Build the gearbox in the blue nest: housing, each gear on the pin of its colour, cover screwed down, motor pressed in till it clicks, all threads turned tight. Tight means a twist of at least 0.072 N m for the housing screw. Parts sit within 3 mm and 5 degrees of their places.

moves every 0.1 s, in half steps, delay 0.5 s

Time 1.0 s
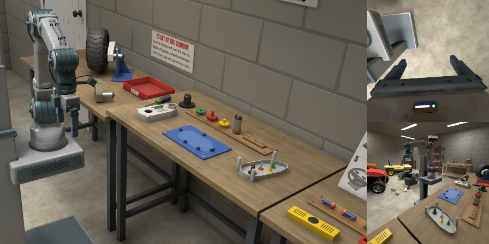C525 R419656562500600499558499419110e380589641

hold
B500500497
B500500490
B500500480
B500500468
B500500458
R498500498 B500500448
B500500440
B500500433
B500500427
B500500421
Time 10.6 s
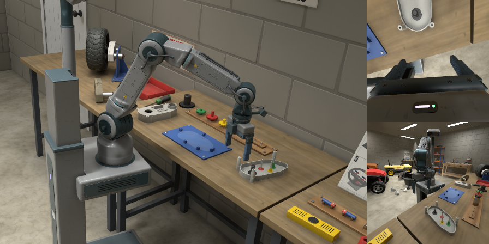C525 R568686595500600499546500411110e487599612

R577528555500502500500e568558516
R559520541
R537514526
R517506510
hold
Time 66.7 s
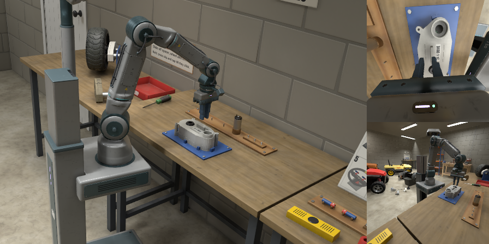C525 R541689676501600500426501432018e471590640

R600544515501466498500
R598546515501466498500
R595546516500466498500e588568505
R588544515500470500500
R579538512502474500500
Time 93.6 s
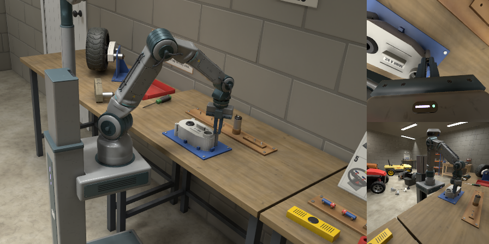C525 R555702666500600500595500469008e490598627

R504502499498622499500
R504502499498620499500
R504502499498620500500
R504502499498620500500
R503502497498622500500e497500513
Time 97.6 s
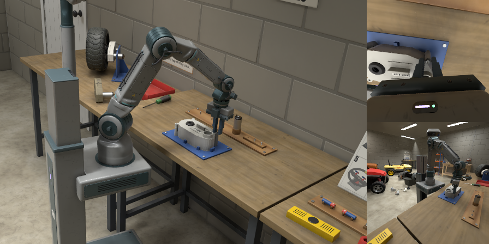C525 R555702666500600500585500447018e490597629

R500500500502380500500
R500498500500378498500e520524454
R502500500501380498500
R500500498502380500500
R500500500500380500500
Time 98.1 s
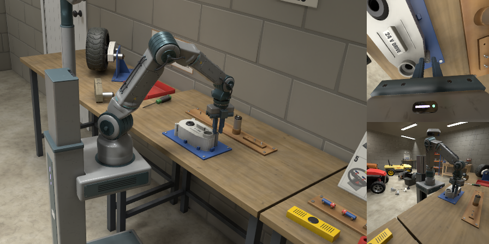C525 R555702666500600500588500547018e493600620

R500500500500386500500
R500500500500426500500
R500500498500470500500
hold
R500500502500500500500
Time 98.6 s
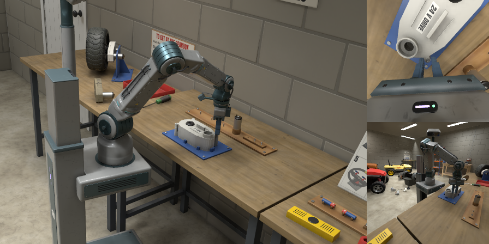C525 R555702666500600500504500600018e498606609

hold
R500500500500526500482
R498500500500570500500
R500500498500606500500
R500500500500618500500
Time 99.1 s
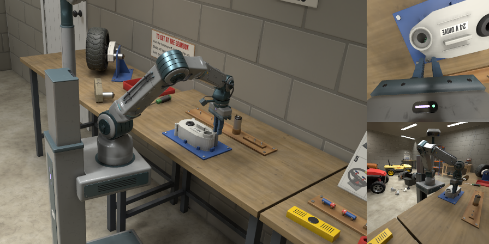C525 R555702666500600500452500587018e502611603

R500500500498620500500
R500500500499620502500e482476544
R500502502498622500500
R500502502498622500500
R500502502498620500500
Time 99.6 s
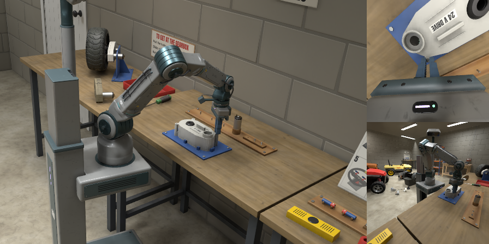C525 R555702666500600500490500599007e499607608

R500502502500620500500
R500502502500620500500e489490530
R500502502498620500500
R502502501498620500500
R502502501500622500500
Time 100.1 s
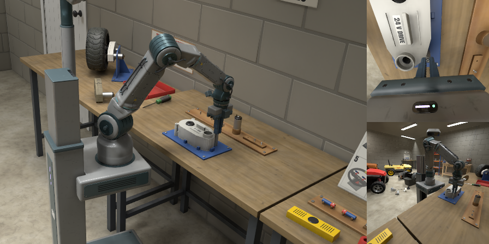C525 R555702666500600500581500558007e494600620

R502502501500622500500
R502502501500620500500
R504502501498620500500e494498518
R504502499498620500500
R504502499498620499500
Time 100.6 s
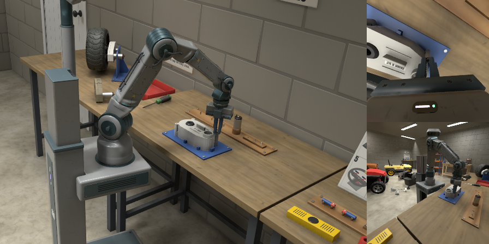C525 R555702666500600500591500459007e490597628

R504502499498620499500
R504502499498622499500
R503502497498622500500
R503502497498620500500
R503502497498620500500
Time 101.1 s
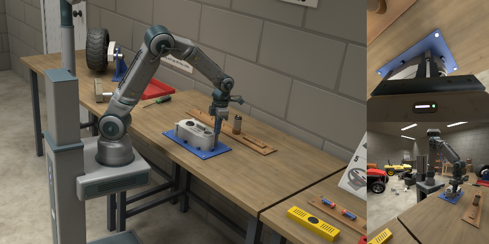C525 R554702666499600500510500401007e488596634

R503502497498622499500e499498513
R503502495498622499500
R501502496498620500500
R501502498498620500500
R501504498498620500500
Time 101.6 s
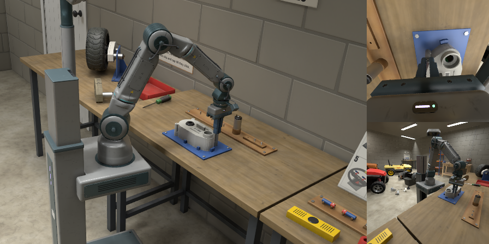C525 R554702666500600501419500441007e486596639

R501504498498620500500
R500504498498596500500
R500504498498552500500
hold
hold
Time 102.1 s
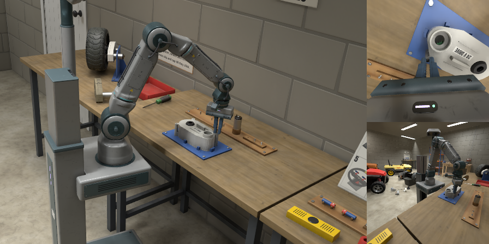C525 R555702666500600501409500541007e485595643

hold
R500502498498452500510
R500502498500406500500
R500502498500380500500e507502478
R500502500500378500500
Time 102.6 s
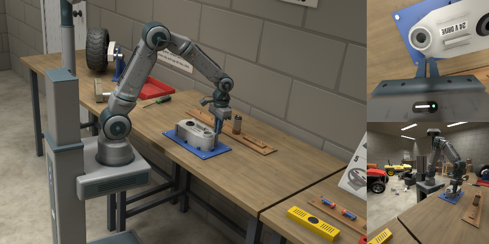C525 R555702666500600501452500588007e484595646

R500502500500378500500
R500502500500378500500
R500502498500378500500
R500502498502380500500
R500502498502380501500
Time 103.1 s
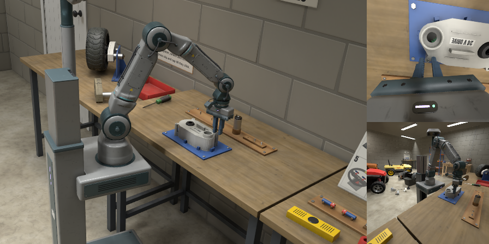C525 R555702666500600500416500554017e485595644

R500502500500380500500
R502502500500378500500e509504477
R502500500500378500500
R501500498502378500500
R500500500502378500500
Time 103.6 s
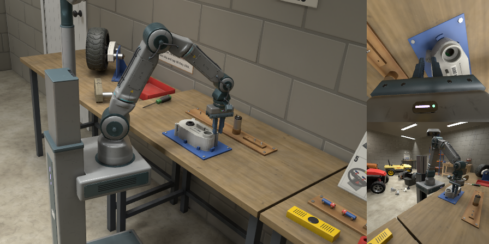C525 R555702666500600500412500453017e486596640

R498500500502380500500
R500500500500380500500e512504472
R500500500500380500500
R500500500500378500500
R500500500502378500500
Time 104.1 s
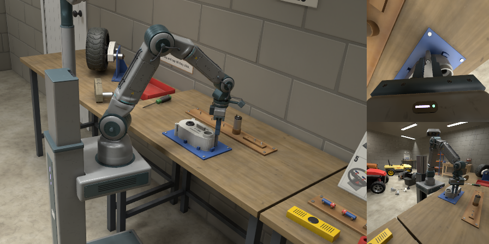C525 R555702666500600500496500400017e488596635

R500500500502380500500
R500500500502380500500
R500500500500380500500e514514464
R500500500500378500500
R502500500502380500500
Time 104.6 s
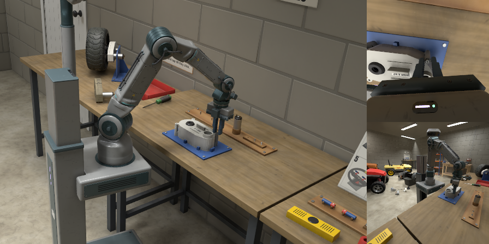C525 R555702666500600500585500447017e490597629

R500498500502380500500
R500498500502380500500
R500500500502378500500
R500500500502378500500e525530451
R500500500500380498500
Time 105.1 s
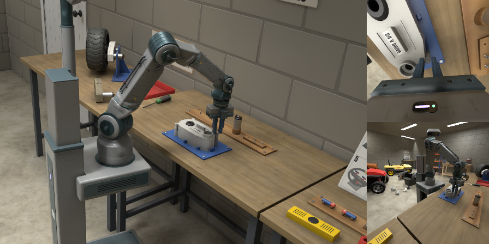C525 R555702666500600500588500547017e493600620

R500500500500388498500
R500500500500426500500
hold
hold
R500500502500500500500
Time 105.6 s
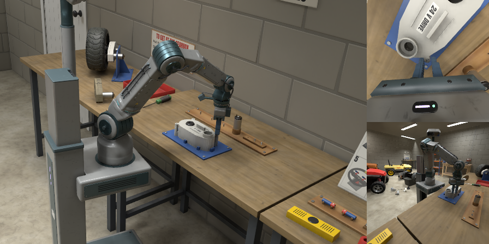C525 R555702666500600500503500600017e498606610

R500500500
hold
R498500500500524500482
R500502500500566500500
R500500500500598500500
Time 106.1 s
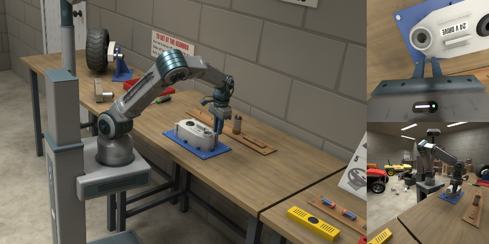C525 R555702666500600500452500588017e501610604

R500502500500612500500e478472538
R500502500498614500500
R500502500498614500500
R500502500498612500500
R500502502500612500500
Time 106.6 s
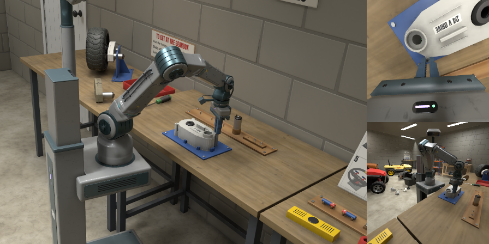C525 R555702666500600500478500597007e500608606

R500502502500612500500
R500502502498612500500
R500502502498612500500
R500502502500614500500e492492527
R500502502500614500500
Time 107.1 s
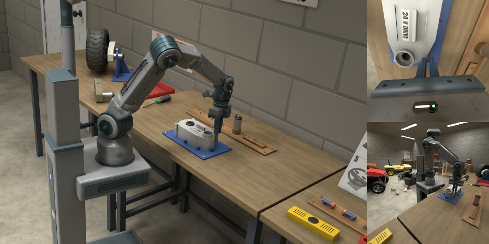C525 R555702666500600500568500573007e495602617

R502502501500614500500
R502502501500612500500
R502502501500612500500
R502502501500612500500
R502502501498614500500
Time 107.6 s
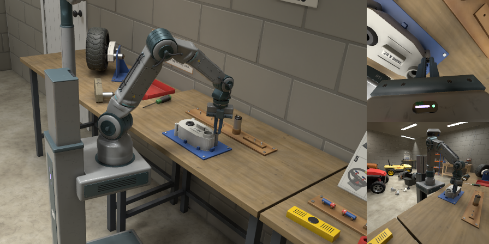C525 R555702666500600500599500484007e491598626

R502504501498614500500
R504504499498612500500e497500515
R504504499500612500500
R502504500500614500500
R502504500498614500500
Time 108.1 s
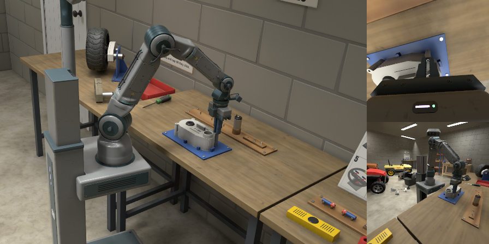C525 R554702666500600500542500409007e488596632

R500504500498614500500
R500504500498614500500
R500504500500614500500
R500504500500614500500
R502504500498614500500e498500511
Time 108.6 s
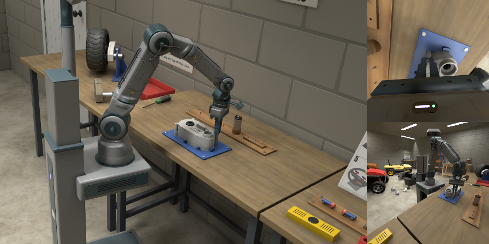C525 R555702666500600500448500415007e487596637

R502504500498612500500
R502504500498612500500
R502504500498590500500
R502504500498550500500
hold
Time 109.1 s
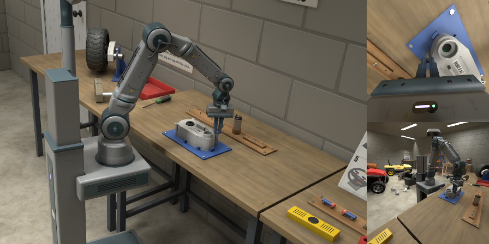C525 R555702666500600501400500496007e485595642

hold
hold
R502504500500498500511
hold
hold
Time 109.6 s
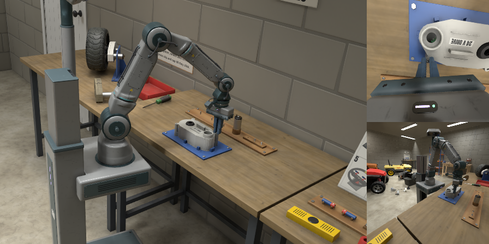C525 R555702666500600500421500562007e485595644

hold
hold
hold
R500486500
R502470500
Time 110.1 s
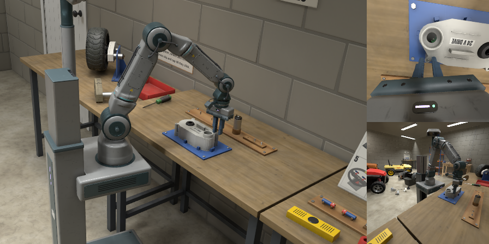C525 R555702666500600500421500562018e485596644

R509446502500492498500
R516436504500482500500
R531448507500468500500
R544472510500456500500
R559504514500442500500
R568524518500434500500
R573536519502428500500
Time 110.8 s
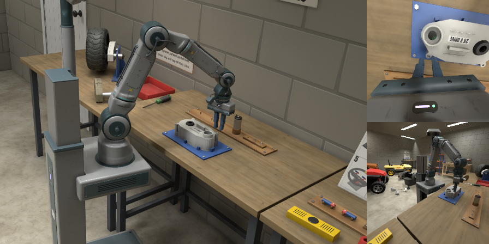C525 R556695666500600500419500559018e483595644

R573538519502426500500e577544496
R574538517500426500500
R575540519500426500500
R575540521502426500500
R573540519502426500500
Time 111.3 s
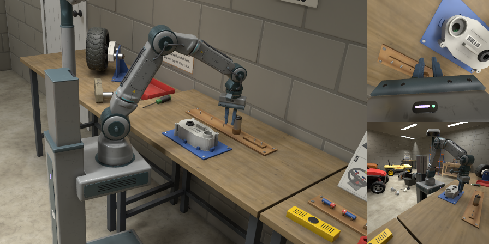C525 R569692670500600500402500517018e491598645

R568536516501432498500
R561532514501438498500
R544522512502454500500
R528516505500470500500
R514508505
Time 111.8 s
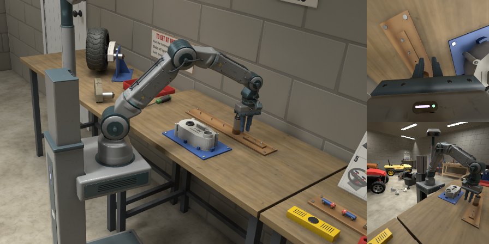C525 R588702675499600500411500454018e510611644

R504502501500496498500
hold
hold
hold
R500508500
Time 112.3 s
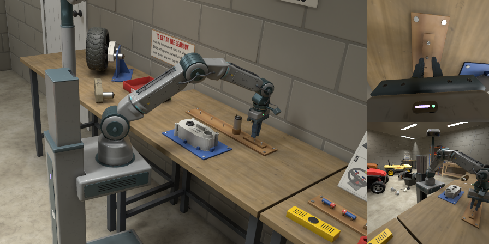C525 R599709677500600500437500422018e522624645

R500516500
R500522500
R500522500
hold
R500506500
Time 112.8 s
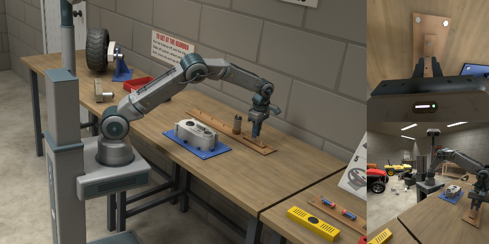C525 R600709677500600500437500422018e522624645

hold
R500500500500500500482
hold
hold
hold
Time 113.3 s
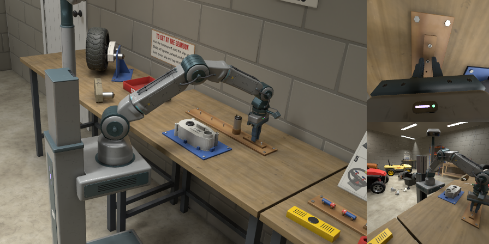C525 R600713677500600500437500422018e523625645

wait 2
R500486498
R500466498
R496434499500498500500
R488412501500494500500e477470489
R470406505500484500500
R452418506500476500500
R426440508500464502500
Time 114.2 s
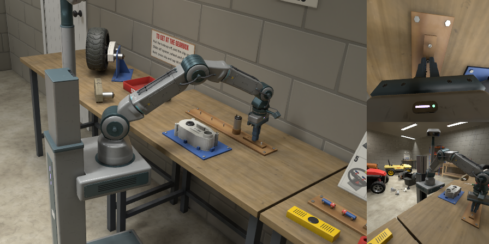C525 R600712677500600500437500422008e523625645

R405462509500452502500
R391482510500444500500
R385494512500442500500
R382500512500442500500
R381500511500440502500
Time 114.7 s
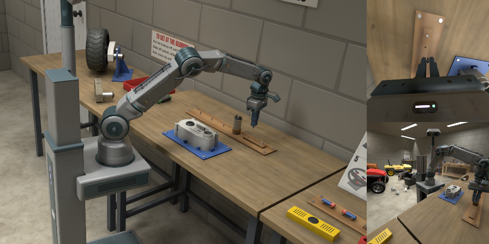C525 R594693678501600500445500416008e515616643

R381502511500440502500
R383504510500440502500
R384506512500442500500
R384508512500442500500
R382510512500440500500
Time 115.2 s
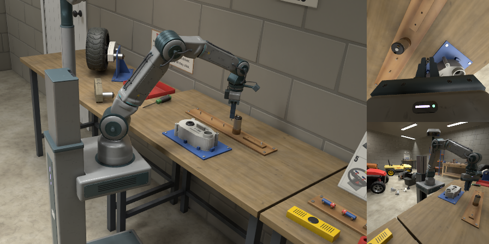C525 R568688680501600500488500401008e496601639

R385510512500440502500
R393508510500446502500
R407508508500454502500
R434506506500466500500
R458504504500478500500
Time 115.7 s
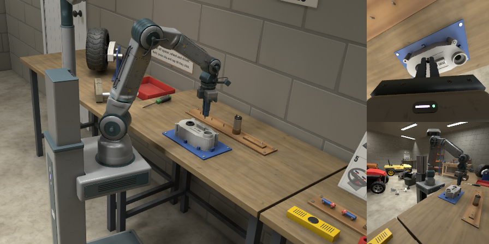C525 R538690683501600500539500408008e474591638

R482502502
R494500501
hold
hold
R497508497
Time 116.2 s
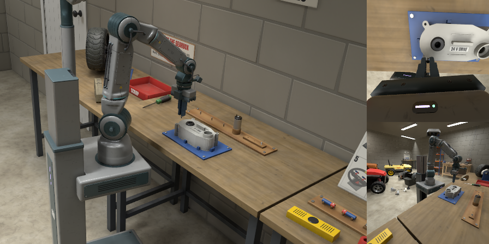C525 R514692685501600500574500433008e453588640

R496518493
R494528491
R496530493
R497530497
R498526499
R500522500
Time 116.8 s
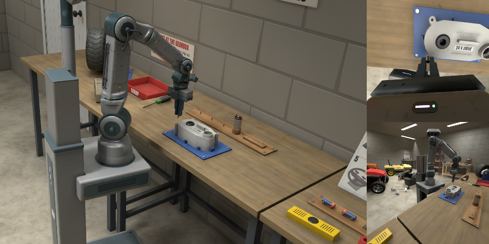C525 R511693686500600500577500436008e451588641

R500516500
R500512500
hold
hold
hold
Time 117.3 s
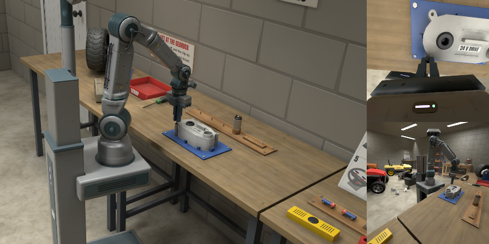C525 R510700684500600500577500436008e455588640

R501504498
hold
hold
R501504498498500500500
hold
Re499500506
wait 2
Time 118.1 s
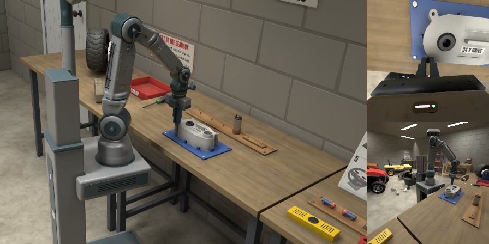C525 R510702684500600501577500436008e457588640

hold
R501504498500500500500
hold
hold
Re498500509
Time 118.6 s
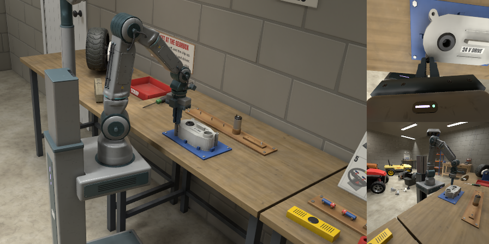C525 R510702684500600500577500436008e457588641

hold
hold
hold
hold
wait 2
Re496500509
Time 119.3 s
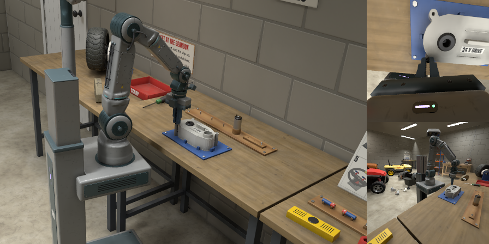C525 R510702684500600500577500437008e457588641

hold
hold
hold
hold
Re494502510
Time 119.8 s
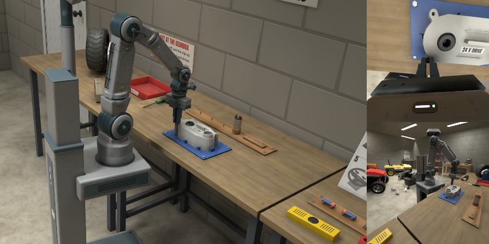C525 R510702684500600500577500436008e456588642

hold
hold
R501502498e493500514
Re492500516
hold
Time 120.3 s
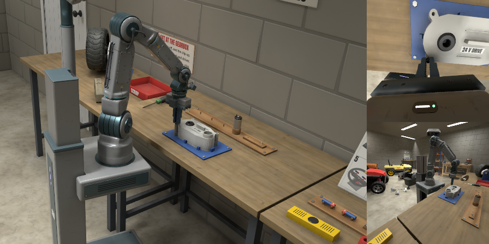C525 R510702684500600501577501437008e456588642

R501502498500526498500e489502515
R501502498498566499500
R502502500498596499500
R502502500500608500500
R502502500500610500500
